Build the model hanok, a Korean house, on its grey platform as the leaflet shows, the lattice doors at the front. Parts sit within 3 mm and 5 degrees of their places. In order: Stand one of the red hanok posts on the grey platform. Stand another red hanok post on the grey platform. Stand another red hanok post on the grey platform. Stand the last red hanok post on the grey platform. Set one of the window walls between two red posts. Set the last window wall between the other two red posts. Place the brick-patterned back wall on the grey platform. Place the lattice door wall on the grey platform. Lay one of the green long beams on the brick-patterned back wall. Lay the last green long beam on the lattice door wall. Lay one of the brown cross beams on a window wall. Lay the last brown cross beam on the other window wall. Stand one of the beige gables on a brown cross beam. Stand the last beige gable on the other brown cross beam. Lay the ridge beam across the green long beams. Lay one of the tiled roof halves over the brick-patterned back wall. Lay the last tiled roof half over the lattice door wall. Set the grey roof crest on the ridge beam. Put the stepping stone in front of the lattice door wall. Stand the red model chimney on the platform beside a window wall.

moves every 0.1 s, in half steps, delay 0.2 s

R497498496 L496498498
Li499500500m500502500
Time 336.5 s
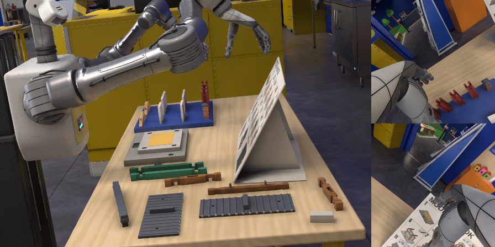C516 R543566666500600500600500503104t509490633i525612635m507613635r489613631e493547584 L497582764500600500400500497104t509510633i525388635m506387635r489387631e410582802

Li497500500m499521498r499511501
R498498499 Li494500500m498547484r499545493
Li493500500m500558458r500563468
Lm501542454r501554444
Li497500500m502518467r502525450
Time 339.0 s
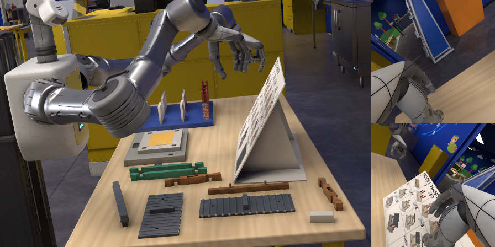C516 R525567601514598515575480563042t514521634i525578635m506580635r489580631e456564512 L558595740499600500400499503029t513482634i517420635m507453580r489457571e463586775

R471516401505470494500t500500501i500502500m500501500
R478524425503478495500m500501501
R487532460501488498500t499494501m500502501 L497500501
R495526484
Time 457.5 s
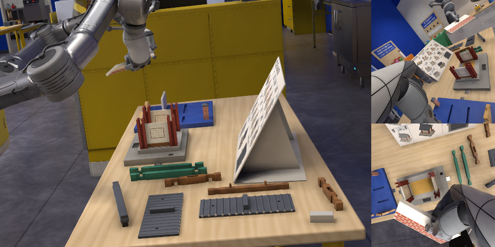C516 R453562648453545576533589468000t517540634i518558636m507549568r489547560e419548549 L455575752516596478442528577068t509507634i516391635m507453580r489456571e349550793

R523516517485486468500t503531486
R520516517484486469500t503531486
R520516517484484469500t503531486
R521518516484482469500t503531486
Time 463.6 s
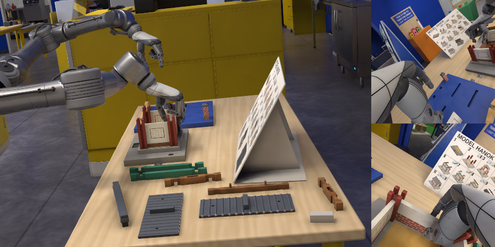C516 R479615663502599511600499492013t515529634i517571635m507547572r489546565e428563573 L460586765509599488413514547031t514480634i516412636m507453580r489456571e348550794

R492438476501492498500t500499500i500502500e492462473 L511544531508466506500t500500501i500505500
R488432451502482496500 L512546529508468506500t499501500
R482438423502474492500r500500501 L511552526508470506500t500490498i501512498m500500499r500500499
R479450403502468492500 L510556523508472506500t500498500i500502500m500500501r501500500
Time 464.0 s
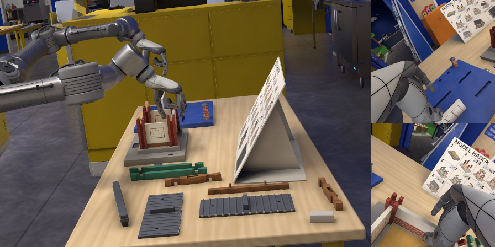C516 R479607662502599511600498494024t514522634i517579636m507547579r489544571e427558570 L463595772504600494403506524024t514477634i516421636m507453580r489456571e349552794

R476456395502464492500 L506550514507480504500t501492499i501507499m500500499r500500499
R476456395504462493500e441488376 L503538506t499503501i499496501m500500501r500500501
R476458395502462492500e431484382 L499520502
R474458394502462492500e422484389
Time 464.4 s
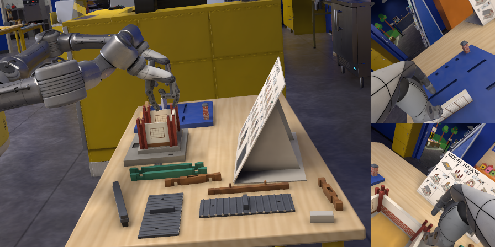C516 R475596644506599513598492516024t514523634i517579635m507547580r489544571e420554546 L465607778500600499400500505015t515472634i517428635m507453580r489456571e352555794

R476458395502462492500e416486397 Li500498500
R477456393503464490500e410482408 L498496499500498500500
R477456393501464489500 L498498499
R476456395501464489500
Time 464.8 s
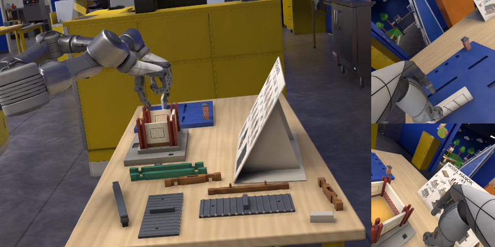C516 R470587622509598516589485543024t514523634i517579635m507547580r489544571e403551522 L465609778500600500400500505019t515474634i516425636m507453580r489456571e352556794

R476458395500462491500
R477458393500462491500
R478460396501464489500
R478468400501466489500
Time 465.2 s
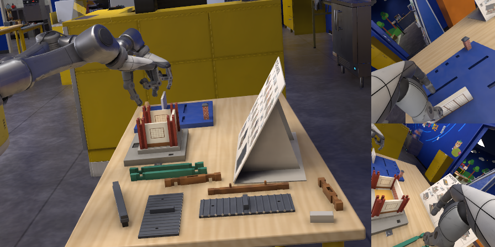C516 R465578600512597520573478565024t514523634i517579635m507547580r489544571e383546507 L465609778500600499400500504019t514474634i516424635m507453580r489456572e352556794

R483492430499476493500
R490516463499488497500
R498520487
R500508496499498502500
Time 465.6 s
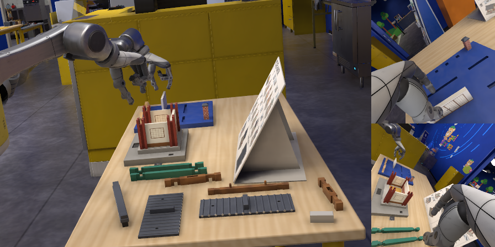C516 R461573581516596523554472579024t514523634i517579635m507547580r489544571e370546500 L465609778500600499400500504019t514474634i516424635m507453580r489456572e352556794

hold
hold
hold
hold
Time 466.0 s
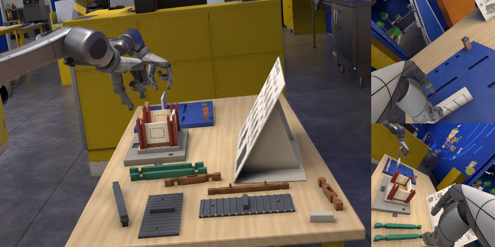C516 R461575580515596523553473581024t514523634i517579635m507547580r489544571e369547500 L465609778500600499400500504019t514474634i516424635m507453580r489456572e352556794

hold
L499498502
hold
L498498499
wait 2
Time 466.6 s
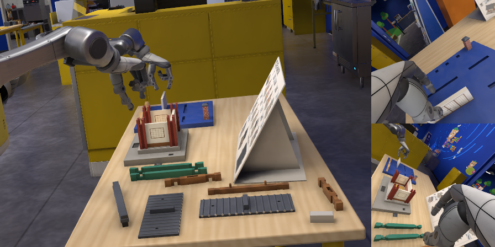C516 R461575580514596523553473581024t514523634i517579635m507547580r489544571e369547500 L465609778500600499400500504019t514474634i516424635m507453580r489456572e352556794

L498508499t501495500i500503500
L498522499t501494500i500505500
L498540499t501494500
L496552498t501495500i500505500
L496546498t501495500i500505500e509514500
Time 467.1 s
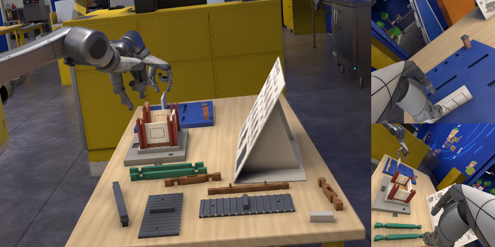C516 R461575580514596523553473581024t514523634i517579635m507547580r489544571e369547500 L465613778500600500400500504013t515470634i517428636m507453580r489456572e352557794

L498532499t501496500i500505500e507506499
L498514499t501496500i500505500
Lt501496500i501505500
Lt501496500i501505500
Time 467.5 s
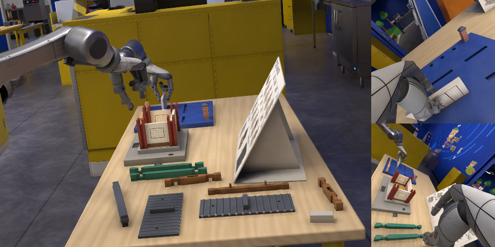C516 R461575580514596523553473581024t514523634i517579635m507547580r489544571e369547500 L465622778500600499400500504005t516464634i517433636m507453580r489456572e353559795

Lt501496500i501506500
Lt501496500i500505500
Lt500495498i500506498
Lt502483494i503516493m500500497r500500497
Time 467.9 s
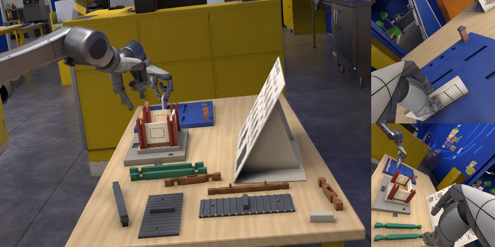C516 R461575580514596523553473581024t514523634i517579635m507547580r489544571e369547500 L465622778500600499400500504000t517460635i518439636m507453580r489456572e353559795

L498498499t503473488i505526487
L498490499t504470486i506528485m500500496r500500497
L498478499t503470486i505529485m500500497r500500497
L498468499t503470486m500500497r500500497
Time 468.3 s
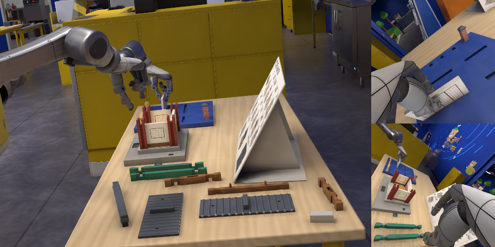C516 R461575580514596523553473581024t514523634i517579635m507547580r489544571e369547500 L465622778500600499400500504000t517459634i518441635m507453578r489456569e353559795

L498464499t503470486m500500497r500500497
L498466499t503470486m500500497r500499497
L498470499t503470486m500500497r500499497
Lt503470486m500500497r500499497
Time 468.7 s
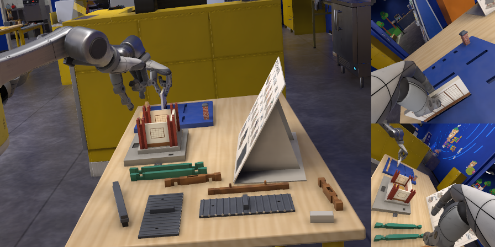C516 R461575580514596523553473581024t514523634i517579635m507547580r489544571e369547500 L465616778500600500400500504000t517458634i518441635m507453574r489456565e352558794

L498492499t503470486m500500497r500499497
Lt503470486m500500497
Lt503470486m500499497r500499498
L497496496t503470486r500499499
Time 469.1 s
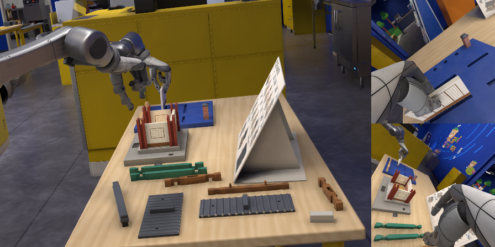C516 R461575580514596523553473581024t514523634i517579635m507547580r489544571e369547500 L465613778500600499400500504000t517458634i518441635m507452570r489455561e352557794

L497486489t503470486
L496476478t503470486
L493466449t503470486
L490462420501500498500t503470486
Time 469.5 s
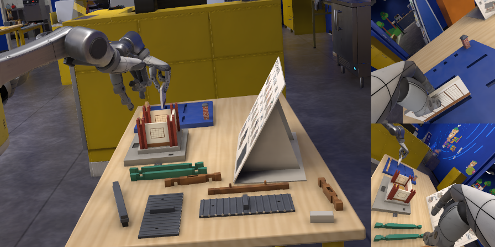C516 R461575580514596523553473581024t514523634i517579635m507547580r489544571e369547500 L465612777500600499400500504000t517458634i518441635m507451568r489454560e352556794

L490460402t503470486
L490460398t503470486
L490460398500500500500t503470486
L490460398t503470486
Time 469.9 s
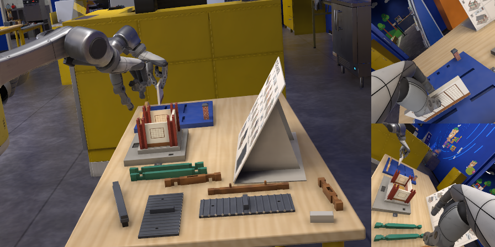C516 R461575580514596523553473581024t514523634i517579635m507547580r489544571e369547500 L463604760501600500400501504000t517458634i518441635m507451568r489454560e354555794

L488462399498500499500t503470486e544498485
L488460399t503470486e548496482
L488460399t503470486e557498478
L489460400500500500500t503470486e564498473
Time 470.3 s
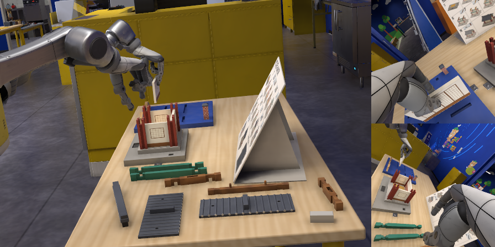C516 R461575580514596523553473581024t514523634i517579635m507547580r489544571e369547500 L461596738502600500400502503000t517458634i518441635m507451568r489454560e361555791

L490460398t503470486
L490462398501500498500t503470486
L489464397t503470486
L489470397498500499500t503470486
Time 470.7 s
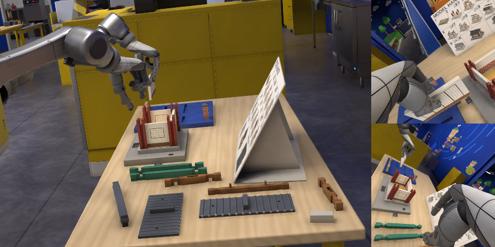C516 R461575580514596523553473581024t514523634i517579635m507547580r489544571e369547500 L459588716502600500400502503000t517458634i518441635m507451568r489454560e373554786

L488478394t503470486
R497498501 L488488394t503470486e574488437
L488496394501500498500t503470486
L488500394t503470486
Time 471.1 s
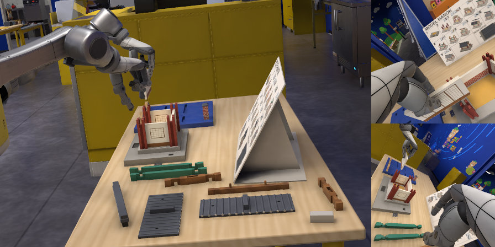C516 R461575579514596523553473581024t514523634i517579635m507547580r489544571e369547500 L457582694503600500400503503000t517458634i518441635m507451568r489454560e389553775

L488508399t503470486
L490518411498500499500t503470486
L493528444t503470486
L495530479t503470486
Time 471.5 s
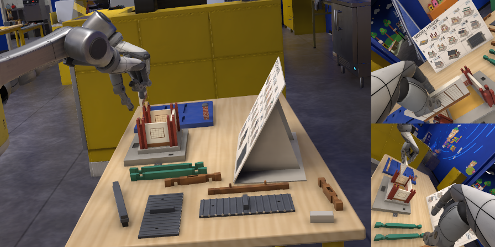C516 R461575579514596523553473581024t514523634i517579635m507547580r489544571e369547500 L455584672504600501400504502000t517458634i518441635m507451568r489454560e404552760

L496520498t503470486
Lt503470486
Lt503470486
Lt503470486
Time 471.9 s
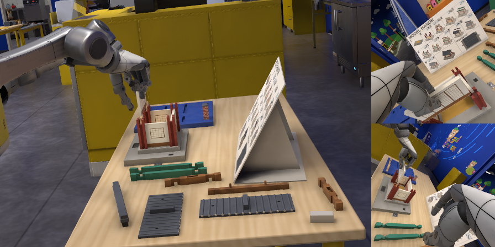C516 R461575580514596523553473581024t514523634i517579635m507547580r489544571e369547500 L455589667504600500400504502000t517458634i518441635m507451568r489454560e409555754

Lt503470486
Lt503470486
L497498505t503470486
Lt503470486
L498498504t503470486
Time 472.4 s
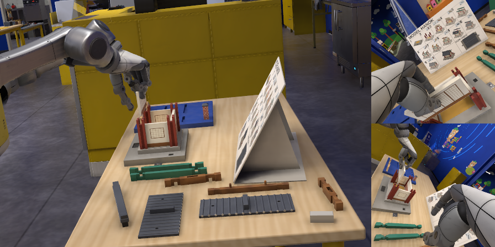C516 R461575579514596523553473581024t514523634i517579635m507547580r489544571e369547499 L455589666504600500400504502000t517458634i518441635m507451568r489454560e409555754

Lt503470486
Lt503470486
Lt503470486
L498502504t503470486
L498508504t503470486
L498520504t503470486
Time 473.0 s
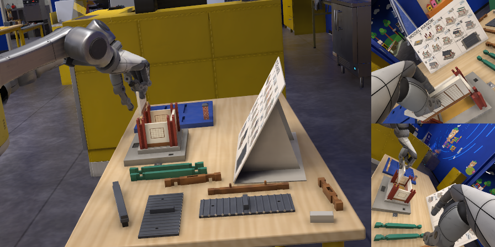C516 R461575579514596523553473581024t514523634i517579635m507547580r489544571e369547500 L455589667504600500400504502000t517458634i518441635m507451568r489454560e409555755

L497532501t503470486
L497544501t503470486
L499554502t503470486
L499560502t503470486e502536505
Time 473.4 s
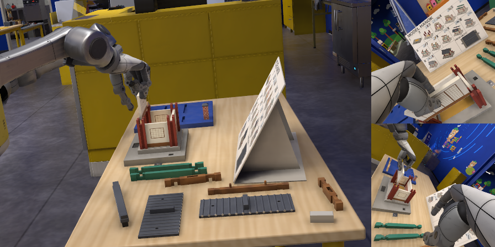C516 R461575579514596523553473581024t514523634i517579635m507547580r489544571e369547500 L455593667504600500400504502000t517458634i518441635m507451568r489454560e409558755

L497560501t503470486
L496556503t503470486
L496548503t503470486
L497536501t503470486
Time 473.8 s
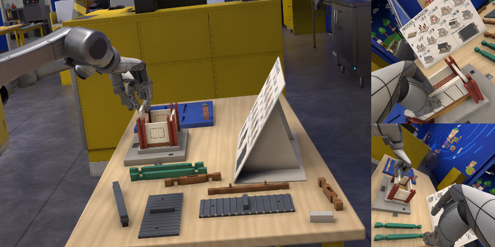C516 R461575579514596523553473581024t514523634i517579635m507547580r489544571e369547500 L455606667504600500400504502000t517458634i518441635m507451568r489454560e409565756

L497526501t503470486
L499514502t503470486
Lt503470486
Lt503470486
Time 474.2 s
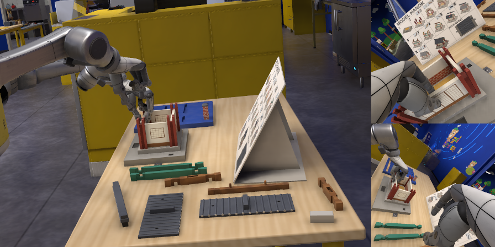C516 R461575579514596523553473581024t514523634i517579635m507547580r489544571e369547500 L455614667504600500400504502000t517458634i518441635m507451568r489454560e409571756

Lt503470486
Lt503470486
R499494506500498500500 L497502501t501484494i502515494
R502488513498496499500 L497504501t500501500i500501500
R508504529493488501500 Li500499500
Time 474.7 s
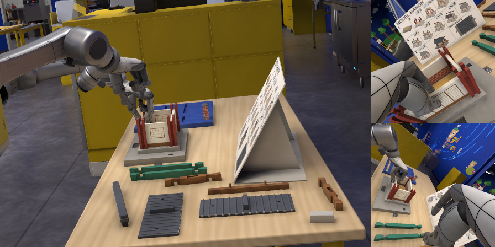C516 R461575579514596523553473581024t514523634i517579635m507547580r489544571e369547500 L455615667505600500400505502000t517458634i518441635m507451568r489454560e409572756

R517540550487478502500e567512531 L498502504
R523570564485472503500 Lt500500499i500499500
R524584567485472503500 L499496502t500501500
R521588563485472503500 Lt499505500i500496500m500500501
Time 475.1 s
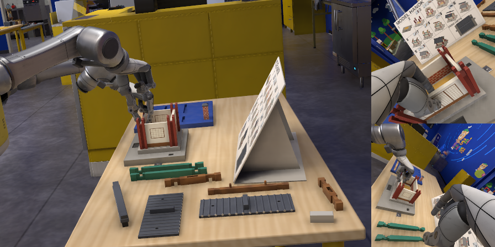C516 R463580587511598519543479588024t514523634i517579635m507547580r489544571e377548503 L455615667504600500400504502000t517460634i517438636m507451568r489454560e409572756

R519586562485472503500 L497494501t498509500i499491499m500500502r500502505
R518586561485472503500e578538559 Lt498511500i499488500m500501507r500503507
R519590559487474504500e575536564 L497494501t498511500i499488500m500501505r500502508
R517590554488476505500 L497484501m500501508r500501506
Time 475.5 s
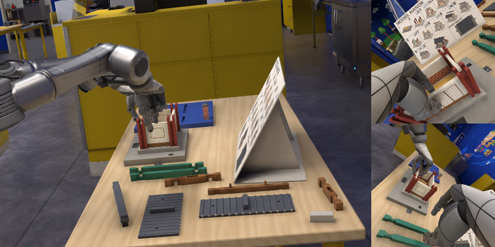C516 R468600599504599509524490597024t514523634i517579635m507547580r489544571e394556512 L455615667504600500400504502009t516467634i517433635m507452569r489455563e409572756

R514590546489480503500 L497464501r500500504
R509578534492484503500 L505444512500504500500m499500505e491460513
R504556518 L516428531498510499500r500500501
R499532506 L519424558496516498500
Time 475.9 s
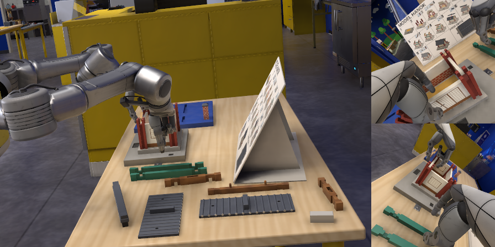C516 R472620610499600501507499600024t514523634i517579635m507547580r489544571e408565525 L455610667504600500400504503021t514476634i516423635m507453578r489457570e409570756

L518434582496524495500m500500501
L509446599494530495500
L500456608495532493500
L493460609495532493500
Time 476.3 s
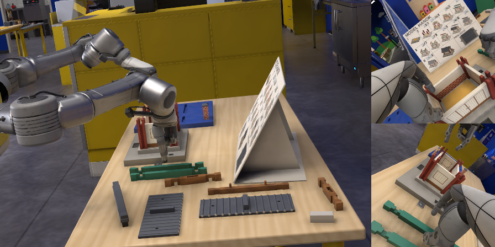C516 R472626611499600500505500600024t514523634i517579635m507547580r489544571e410569528 L459596681506600497402507517022t514476634i517422635m506453580r489457571e400561767

R498498499 L491460608496530491500
L491460608496530491500
L489462607496532491500
L489462607495532493500
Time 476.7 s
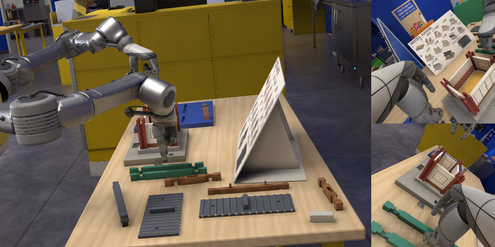C516 R472626611499600500505500600024t514523634i517579635m507547580r489544571e410569527 L458587704511599492409513539022t514476634i517422635m507453580r489457571e377557785

L491462608495530493500
L491460608497530492500
L491460608497532492500e461484506
L490464605497532492500
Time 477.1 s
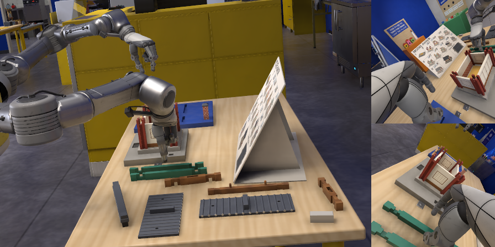C516 R472626611499600500505500600024t514523634i517579635m507547580r489544571e410569527 L457579727515598485421521558022t514476634i517422635m507453580r489457571e356551792

L489468603497532492500
L491486581498526495500
L494514546498516499500
L498524517
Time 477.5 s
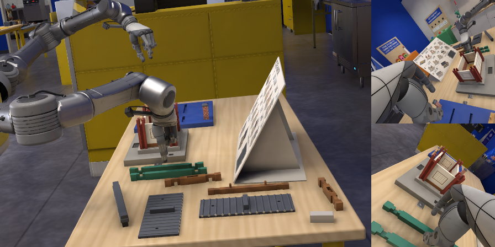C516 R473626611499600500505500600024t514523634i517579635m507547580r489544571e410569527 L455572749518596479438528573022t514476634i517422635m507453580r489457571e349548793

L499514502
L496502498502502501500
hold
hold
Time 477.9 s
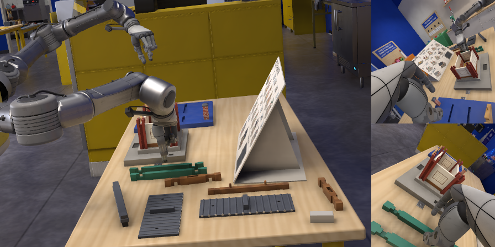C516 R473626611499600500505500600024t514523634i517579635m507547580r489544571e410569527 L455575753517596477442528576022t514476634i517422635m507453580r489457571e349550794

R498508499t500503500i499498500
R499518497t501504500i500496500
R499532497t501504500i500496500
R499540497t501503500i500496500
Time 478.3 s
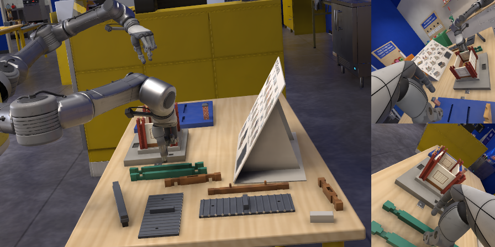C516 R473627612499600500505500600022t514524634i516578635m507547580r489544571e410569528 L455575753517596477442528577022t514476634i517422635m507453580r489457571e349550794

R496534498t501503500i500496500
R496522498i500496500
R498510499t501503500i500496500
R498502499t501503500i500496500
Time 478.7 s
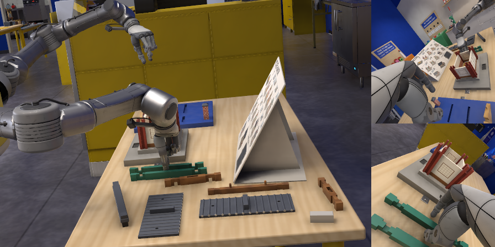C516 R473634611499600500505500600016t515528634i517573635m507547580r489544571e410573528 L455575753517596477442528577022t514476634i517422635m507453580r489457571e349550794

Ri500496500
Rt500503500i500496500
Rt500503500i500496500
Rt500503500i500495500
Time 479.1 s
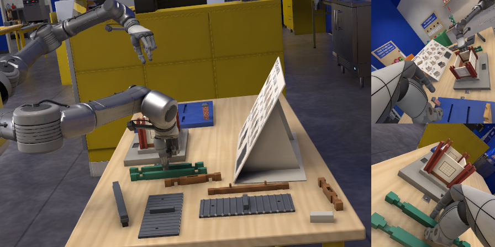C516 R473635611499600500505500600010t515531634i517568635m507547580r489544571e410574528 L455575753517596478442528577022t514476634i517422635m507453580r489457571e349550794

Rt500503500i500495500
R498496499t500503500i500495500
R498484499t501503500i501495500
R498470499t500504499i501494498e504482502
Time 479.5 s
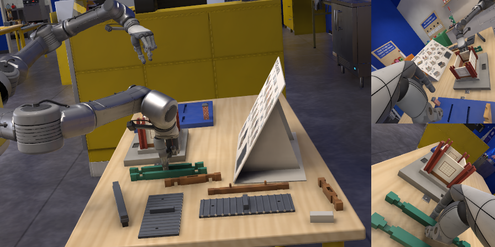C516 R473635611499600500505500600004t516534634i517563636m507547580r489544571e410574528 L455575753517596478442528577022t514476634i517422635m507453580r489457571e349550794

R498464499t501516495i503483493m500500498r500500497
R498466499t503527489i505474487m500500496
R499478497t503530487i505473486r500500497
Rt503530487i505472486m500500497r500500497
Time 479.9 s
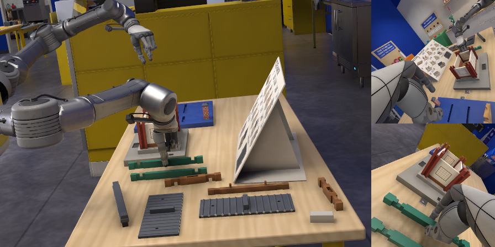C516 R473629611499600500505500600002t516535634i517560635m507547579r489544570e410571528 L455575753517596477442528577022t514476634i517422635m507453580r489457571e349550794

Rt503529488m500500497r500500497
R496498498t503529488i505472486m500500497r500500497
Rt503529488m500500497r500501497
R498496499t504529488m500500497r500501497
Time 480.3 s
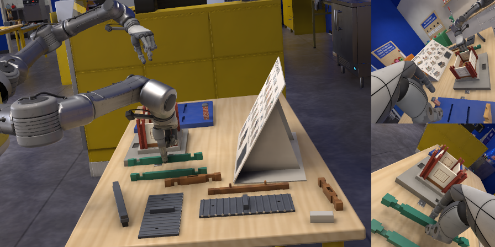C516 R473628611499600500505500600001t516537634i519560635m507547574r489544566e410570528 L455575753517596478442528577022t514476634i517422635m507453580r489457571e349550794

R499484502500502500500t504529488m500500497r500501497
R501466507500508500500t503529488m500500497r500501497
R501442519499518497500t503529488m500500497
R501424532499528497500t504529488m500501498r500501498
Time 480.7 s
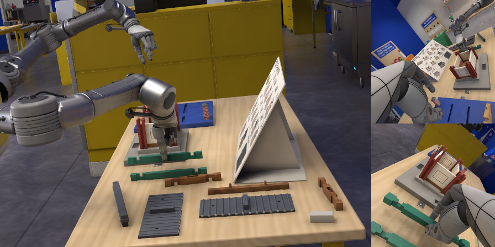C516 R473626612499600500506500600001t516536634i517560635m507548571r489545562e410569528 L455575753517596478442528577022t514476634i517422635m507453580r489457571e349550794

R501414541501534498500t504529487m500501498r500501499e502442513
R501414541500538500500t504529487
R501426541500538500500t504529488
R504440540501536498500t503529488
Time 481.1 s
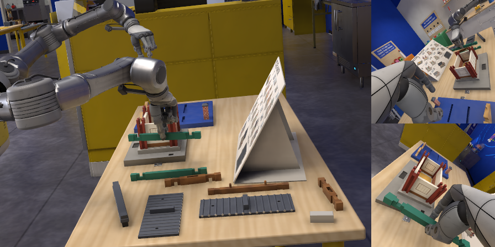C516 R474610619500600500528500596001t516537634i517560635m507549568r489546560e410560529 L455575753517596478442528577022t514476634i517422635m507453580r489457571e349550794

R504456540501536498500t503529488
R501468541501538498500t504529488
R501474541501538498500t504529488
R501478541501536498500t504529488
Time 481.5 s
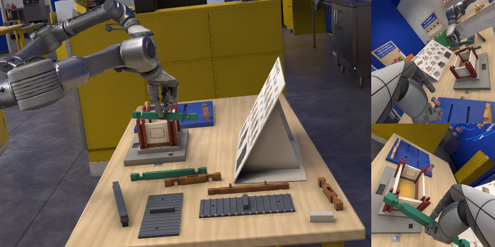C516 R475598628500600499553501585002t516537634i517560635m507549568r489546560e411551533 L455575753517596478442528577022t514476634i517422635m507453580r489457571e349550794

R501486541501536498500t504529488
R504492540499538497500t504529488
R504494540500538496500t504529488
R501496541502536496500t504529488e520490549
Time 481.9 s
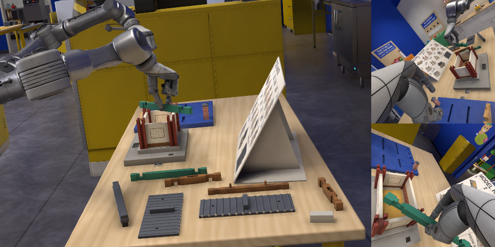C516 R476595637500600499574500567002t516537634i517560635m507549568r489546560e415547540 L455575753517596478442528577022t514476634i517422635m507453580r489457571e349550794

R501498541501536498500t504529488
R502498539499538497500t504529488
R504498540499538497500t504529488
R504498540501536498500t504529488
